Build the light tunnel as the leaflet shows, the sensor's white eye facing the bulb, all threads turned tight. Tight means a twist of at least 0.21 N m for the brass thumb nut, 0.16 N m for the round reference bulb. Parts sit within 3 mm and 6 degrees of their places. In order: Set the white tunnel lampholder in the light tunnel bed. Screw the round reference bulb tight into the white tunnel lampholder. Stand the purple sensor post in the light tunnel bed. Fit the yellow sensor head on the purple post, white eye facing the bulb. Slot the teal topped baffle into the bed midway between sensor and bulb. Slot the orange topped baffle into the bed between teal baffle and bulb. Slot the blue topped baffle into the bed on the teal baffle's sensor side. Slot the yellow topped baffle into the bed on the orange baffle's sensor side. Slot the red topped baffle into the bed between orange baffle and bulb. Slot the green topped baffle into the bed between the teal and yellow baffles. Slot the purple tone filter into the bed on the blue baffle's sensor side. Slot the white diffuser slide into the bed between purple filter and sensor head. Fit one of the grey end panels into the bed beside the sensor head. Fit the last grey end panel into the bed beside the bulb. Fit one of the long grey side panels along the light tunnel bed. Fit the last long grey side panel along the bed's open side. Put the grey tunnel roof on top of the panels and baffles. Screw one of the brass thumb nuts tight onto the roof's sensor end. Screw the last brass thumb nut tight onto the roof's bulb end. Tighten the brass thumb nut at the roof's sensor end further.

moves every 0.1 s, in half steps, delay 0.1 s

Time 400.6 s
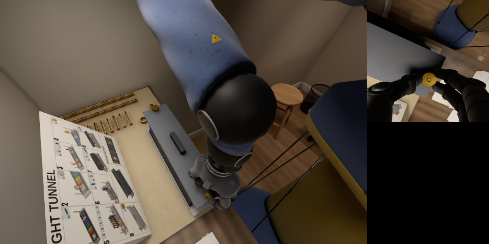C551 R522625287500600500569500428018t500479676i515520677m485519677e474497371

R504494501500596500500
R506494500500596500500e502502510
R506494500500596500500
R506494498500594500500
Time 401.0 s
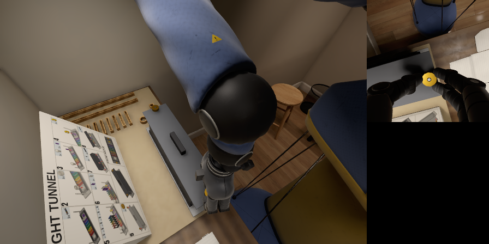C551 R522625287500600500506500400018t500479675i515520677m485519677e474498372

R506494498500594500500e501502508
R506494498500578500500t500512496i500490497m500492497
R504494499500540500500t500501500i500499500m500499500
R504494499500512500500t500499500i500501500m500501500
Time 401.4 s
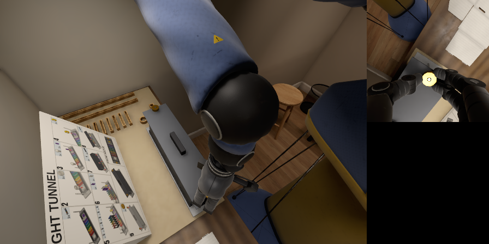C551 R523625287500600500443500417018t500479676i515520678m485519677e474499371

Rt500498500i500502500m500502500
Rt500498499i500502499m500502499
hold
hold
hold
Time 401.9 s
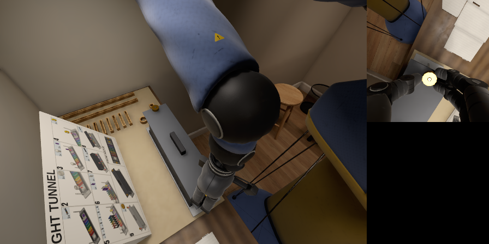C551 R523625287500600500439500421025t500476675i515524677m485523677e474499372

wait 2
R501498497500460500500
R502498499501420502500e502496506
R502498499501406502500t500500501m500501501
R499498498502406499500
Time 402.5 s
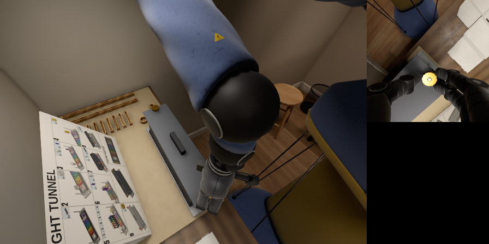C551 R523625287500600500472500404025t500476675i515524677m485523677e474498371

R499498498502404499500i500501500e502494510
R499498498500404500500t500499500m500501500
R501496497501404502500t500498500
R503498497501406502500e501496504
